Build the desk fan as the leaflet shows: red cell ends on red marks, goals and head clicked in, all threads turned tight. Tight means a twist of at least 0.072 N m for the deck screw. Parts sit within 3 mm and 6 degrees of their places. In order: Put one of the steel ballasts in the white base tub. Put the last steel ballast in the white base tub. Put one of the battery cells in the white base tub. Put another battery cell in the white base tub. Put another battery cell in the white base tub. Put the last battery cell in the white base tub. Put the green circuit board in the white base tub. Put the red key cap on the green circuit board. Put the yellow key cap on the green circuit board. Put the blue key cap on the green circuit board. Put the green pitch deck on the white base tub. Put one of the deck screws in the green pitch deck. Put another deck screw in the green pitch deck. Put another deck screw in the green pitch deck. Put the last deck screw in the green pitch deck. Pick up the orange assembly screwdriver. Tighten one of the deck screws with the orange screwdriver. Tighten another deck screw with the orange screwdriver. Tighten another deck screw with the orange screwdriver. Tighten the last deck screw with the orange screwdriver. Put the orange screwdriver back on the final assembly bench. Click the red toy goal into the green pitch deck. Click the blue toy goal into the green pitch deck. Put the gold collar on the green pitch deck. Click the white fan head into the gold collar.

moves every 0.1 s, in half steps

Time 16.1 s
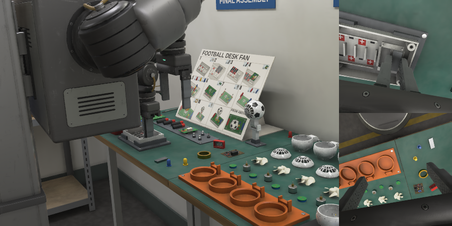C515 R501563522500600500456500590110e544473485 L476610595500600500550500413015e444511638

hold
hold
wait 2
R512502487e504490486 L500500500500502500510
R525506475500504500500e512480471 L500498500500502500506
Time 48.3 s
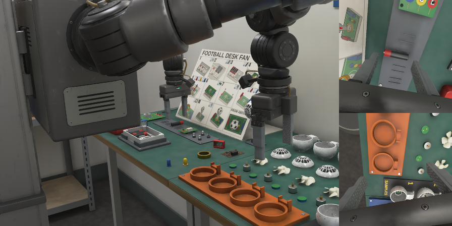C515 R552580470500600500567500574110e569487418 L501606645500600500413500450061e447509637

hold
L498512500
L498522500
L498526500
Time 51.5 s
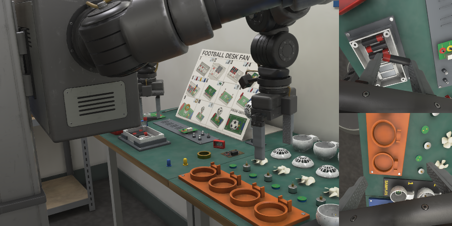C515 R552580470500600500567500574110e569487417 L477597612500600501600500505049e428506640

L473508462498416500500e496502499
L474514464500432500500
L476522465500448502500
L483528476500470502500
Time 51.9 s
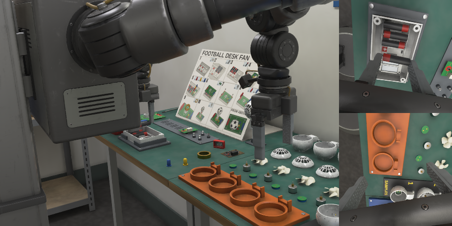C515 R552580470500600500567500574110e569487417 L471600605500600500588500548049e428508640

L491528489
L496518498
hold
L500498500500500498500
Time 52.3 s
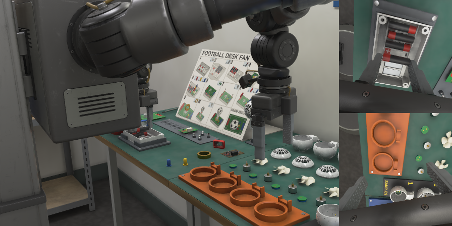C515 R552580470500600500567500574110e569487417 L471604605500600500587500549049e429510640

hold
hold
L502506500495498507500
L502512500490498515500
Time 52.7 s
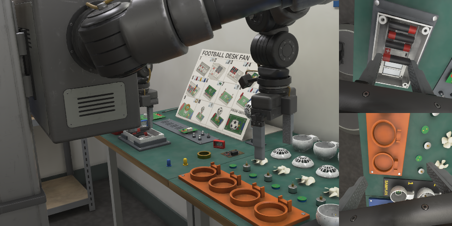C515 R552580470500600500567500574110e569487417 L471604605497600498586503550049e429510640

L502516498487500521500
L500516498487500521500
L500514500492500515500
L500512500497500506500
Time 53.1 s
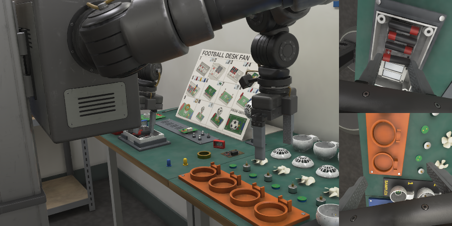C515 R553580470500600500567500574110e569487417 L471607605485598491585517549049e435511639

L500510500502500498500
L502510502503500494500
L502508502505500491500
L500508500508500487500
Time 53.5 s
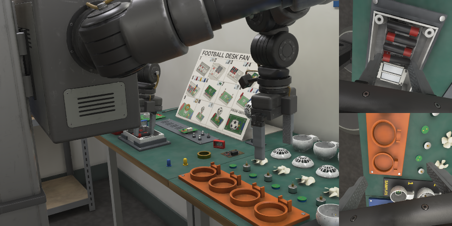C515 R552580470500600500567500574110e569487417 L471609605490599494586512550049e435513639

L500508498510500481500
L498510500510500481500
L498510500507500489500
hold
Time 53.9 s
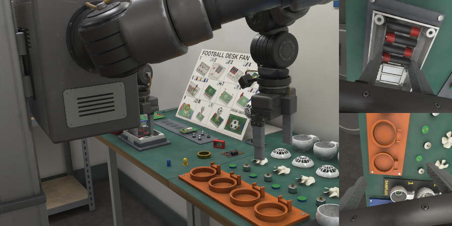C515 R552580470500600500567500574110e569487417 L471610605500600500587500550049e430514640

L500506500500500500500
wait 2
L500504500
L500502500500500500510
L500500500500500500505
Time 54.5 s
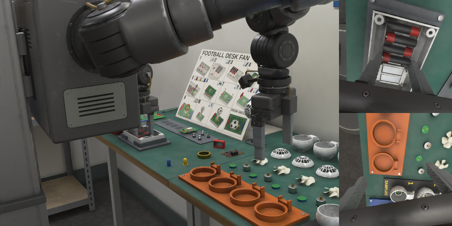C515 R552580470500600500567500574110e569487417 L471610605500600500587500550049e430514640

hold
L498500500
L498498500
L498486500
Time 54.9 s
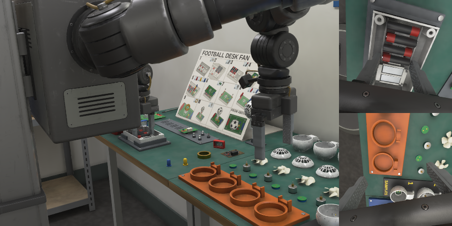C515 R552580470500600500567500574110e569487417 L471610605500600500587500550054e430514640

Re500500502 L504470501e500478500
L523456507e510466499
L551450515500500500477
L589460526
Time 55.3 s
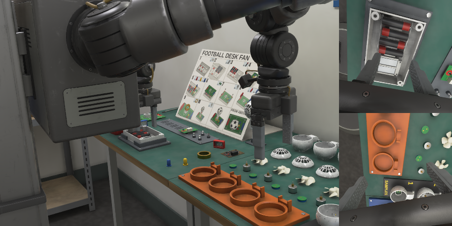C515 R552580470500600500567500574110e569487417 L475602606500600500586500550054e432509640

L618476535
L632494539
L626504538e596492474
L607514532
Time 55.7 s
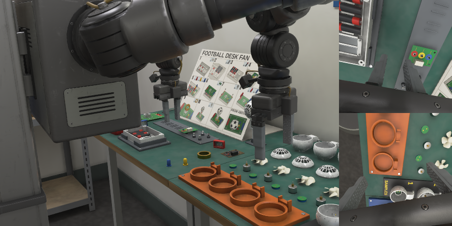C515 R553580470500600500567500574110e569487417 L500600613500600500586500550031e450506636

L583520525
L551528515
L523528509
hold
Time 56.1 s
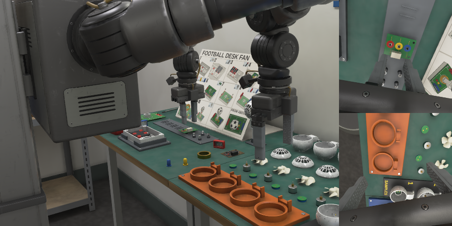C515 R553580470500600500567500574110e569487417 L512605617500600500587500550031e460509632

L500506502
hold
hold
hold
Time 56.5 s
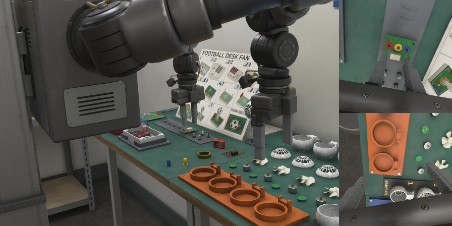C515 R552580470500600500567500574110e569487417 L512605617500600500587500550031e460509632

L498514500
L498524500
L498528500
L500522500
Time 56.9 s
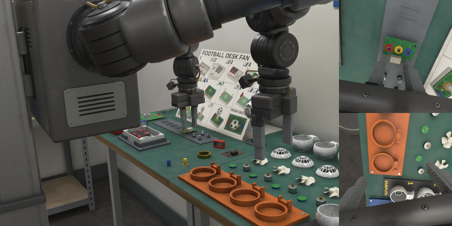C515 R552580470500600500567500574110e569487417 L512609617500600500586500550031e460512632

L500514500
L500506498500502500485
hold
L500500500
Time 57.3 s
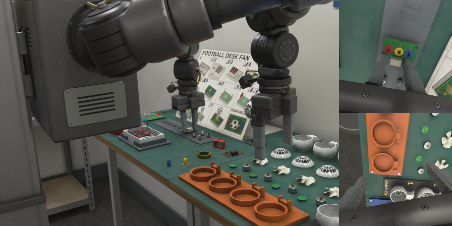C515 R552580470500600500567500574110e569487417 L512611617500600500587500549027e461513632

hold
L500498500
L498484500
L494468497500500500496
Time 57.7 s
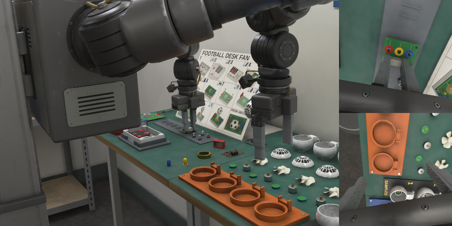C515 R552580470500600500567500574110e569487417 L512610617500600500587500549019e460512632

L476450485
L450440467
L420450447e445468519
L398470434e439480520
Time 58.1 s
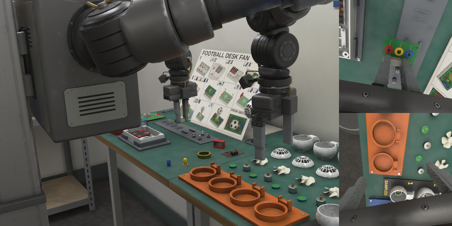C515 R552580470500600500567500574110e569487417 L503600611501600501587499549019e453506635

L388490427e445496517
L392500430e454506514
L409510440e471514508
L428518452e481514508
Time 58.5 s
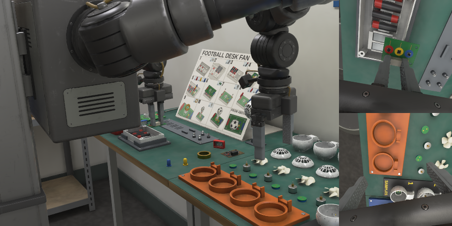C515 R552580470500600500567500574110e569487417 L484599599501600501587499549019e443507638

L455524470
L479524487
L495518495
hold
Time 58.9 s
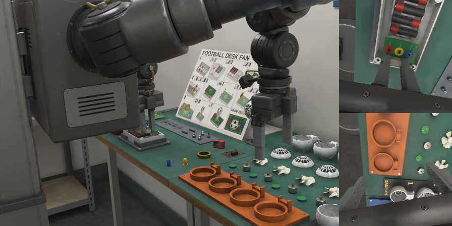C515 R552580470500600500567500574110e569487417 L476603594500600500587500550019e443510638

hold
L500498500
hold
hold
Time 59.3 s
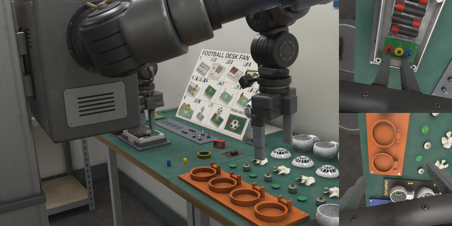C515 R552580470500600500567500574110e569487417 L476603594500600500587500549019e443510638

L500510500
L500518498
L500522498
L500518500
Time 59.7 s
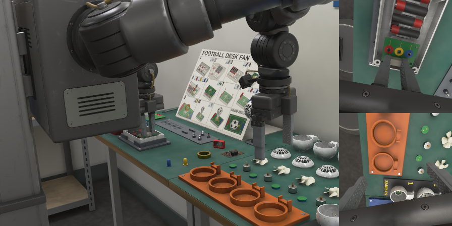C515 R552580470500600500567500574110e569487417 L476606594500600500587500549019e444512638

L500516500
L500514500
L500510498
hold
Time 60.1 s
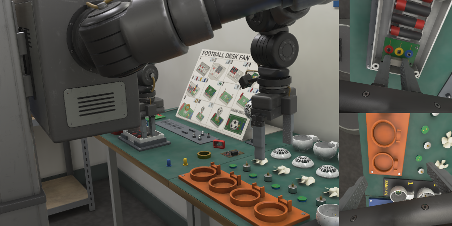C515 R552580470500600500567500574110e569487417 L476609594500600500587500549019e444514637

L500502500
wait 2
L500502500500500500510
L500502500500500500507
hold
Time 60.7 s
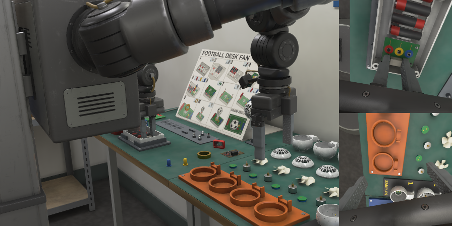C515 R552580470500600500567500574110e569487417 L476609594500600500587500549028e444514637

hold
L500492500
L500480500
L500462500
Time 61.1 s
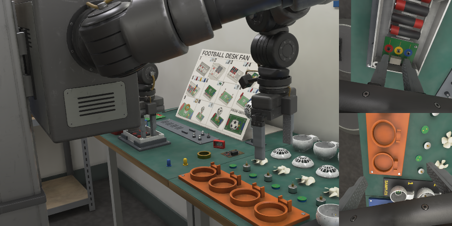C515 R552580470500600500567500574110e569487417 L476607594500600500587500549026e444513638

L500442500
L500430500e490440503
L500426500e495428495
L500438500e492440497
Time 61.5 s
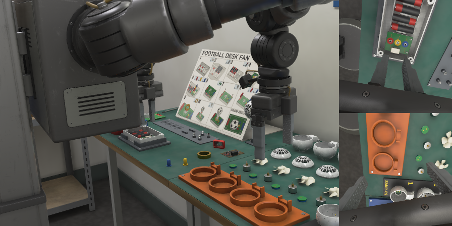C515 R552580470500600500567500574110e569487417 L476593594500600500587500549026e442503637

L500456500e492462497
L500476500
L498490500
L500496500
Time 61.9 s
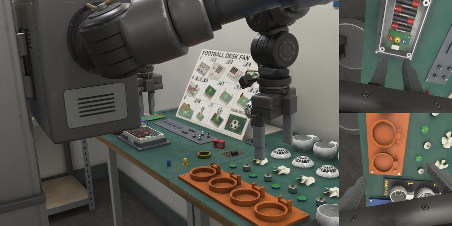C515 R552580470500600500567500574110e569487417 L476589594500600500587500549026e441497637

hold
hold
B500500496
B500500483
R500500498 B500500464
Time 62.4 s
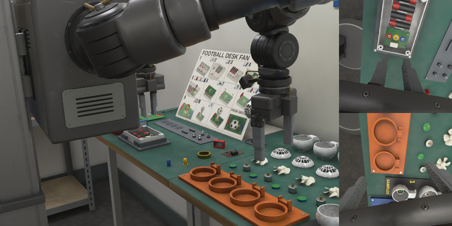C515 R552580467500600499570500572110e568487415 L479589593500600500588500547026e444497637

L502500496 B500500448
B500500437
R501500494 L502498496 B500500434
R498500498 B500500435
